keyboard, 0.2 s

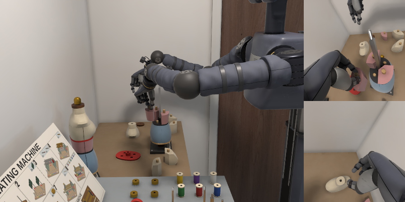R -100 419 1585, -15 97 -21, -81 0 59, 10, tips 15 29 124, 15 65 126, 6 43 74, -10 40 66, -22 39 60. L -24 429 1327, 16 98 12, 62 0 -78, 1, tips 15 -36 124, 16 -57 126, 7 -45 63, -10 -43 56, -22 -42 51. Base. Camera 680, -1 29 96, 100 3 0

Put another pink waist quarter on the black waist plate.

L> d13 f6 w20 x1
